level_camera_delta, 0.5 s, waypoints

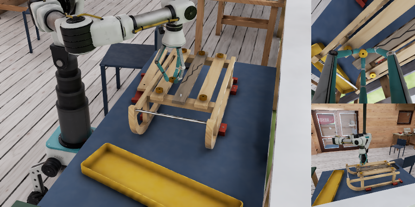R 70 690 1247, 0 100 0, 100 0 6, 24, tips 0 -19 199, 16 9 199, -16 9 199. Base. Camera 907, 0 54 84, 100 -1 0

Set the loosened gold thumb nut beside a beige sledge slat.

R474530546500500501486t500508497i489493496m508494497 B500500500
